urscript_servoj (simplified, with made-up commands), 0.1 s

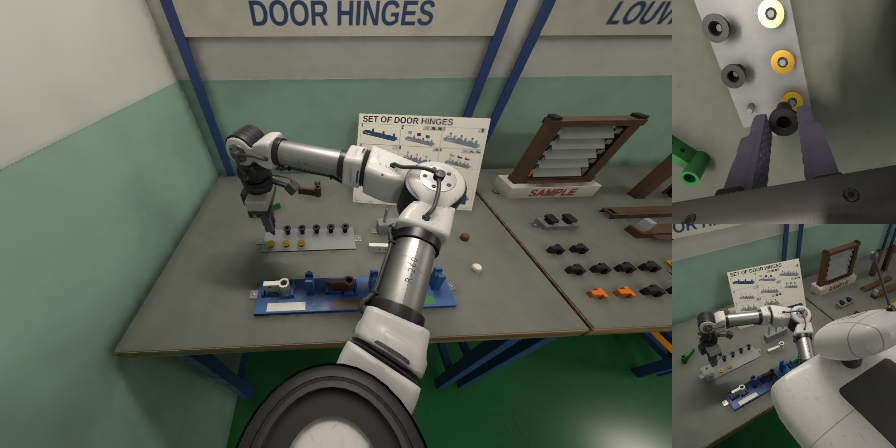R joints 35 104 -84 104 -76 92 -19, 702 157 95, 2 0 -100, -100 0 -2, 23. Torso joints 573. Base. Camera 252 -3 519, 72 -3 -69, -4 -100 0
servoj([0.6091, 1.8130, -1.4608, 1.8222, -1.3292, 1.6052, -0.3348])
rq_move(203)
set_torso([0.573])
set_base([0.000, 0.000, 0.0000])

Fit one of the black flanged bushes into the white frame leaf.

servoj([0.7054, 1.8276, -1.3843, 1.9950, -1.2801, 1.6235, -0.2450])
rq_move(210)
set_base([0.000, 0.000, 0.0001])
